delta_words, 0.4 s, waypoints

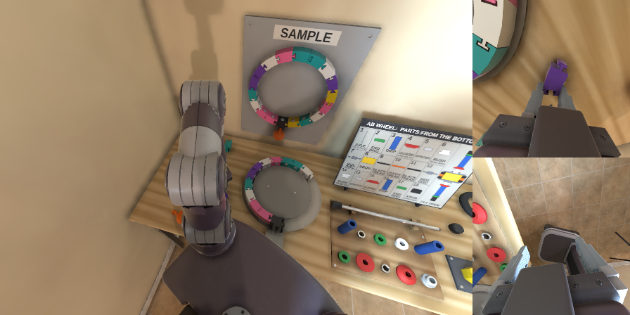R 458 658 -122, 0 100 0, -25 0 -97, 94. L -69 740 368, 0 100 1, -87 0 -50, 32. Base. Head 40 54. Camera 1493, 0 81 59, 100 0 0

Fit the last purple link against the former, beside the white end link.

R right 0 L right 1 up 2 tipaway 0 close 32 E499500
